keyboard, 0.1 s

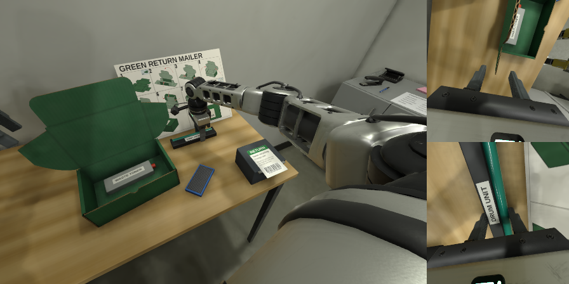R -55 485 529, 0 100 0, -43 0 90, 45. L -443 250 277, 17 98 11, 54 0 -84, 50. Base. Head -36 45. Camera 1351, 0 71 71, 100 0 0

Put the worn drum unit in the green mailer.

R> d5 r10 s7 x10
